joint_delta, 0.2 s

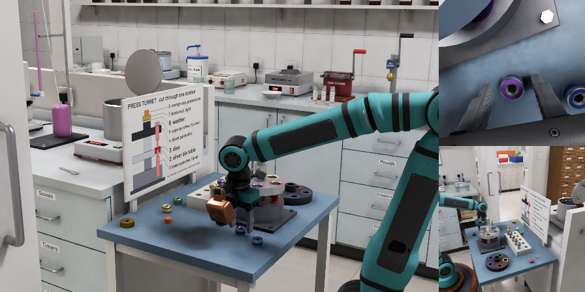R joints -25 -21 133 -8 71 -68, 391 118 827, 2 -14 -99, -99 -10 0, 51. Camera -548 1196 1442, 67 -70 -26, -72 -69 1

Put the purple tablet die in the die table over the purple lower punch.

R501500500500500499461
